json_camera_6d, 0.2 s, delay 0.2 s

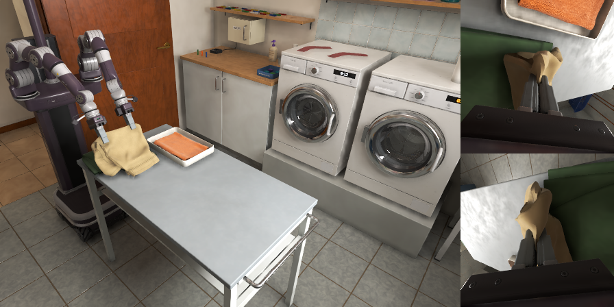R -616 -62 1524, 34 91 22, -68 8 73, 9. L -514 -139 1629, 34 92 22, 68 -8 -73, 7. Base. Camera 1727, 2 -84 -54
{"right": {"position": [-0.616, -0.062, 1.524], "rotation": [-0.650, 0.399, -0.647, -0.677, 0.082, 0.731], "gripper": 0.009}, "left": {"position": [-0.514, -0.139, 1.629], "rotation": [0.652, -0.394, 0.647, 0.679, -0.076, -0.730], "gripper": 0.007}, "base": [0.000, 0.000, 0.000]}

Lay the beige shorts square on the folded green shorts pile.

{"right": {"position": [-0.637, -0.054, 1.552], "rotation": [-0.651, 0.401, -0.645, -0.685, 0.056, 0.726], "gripper": 0.004}, "left": {"position": [-0.537, -0.130, 1.659], "rotation": [0.648, -0.398, 0.649, 0.691, -0.053, -0.721], "gripper": 0.005}, "base": [0.000, 0.000, 0.000]}
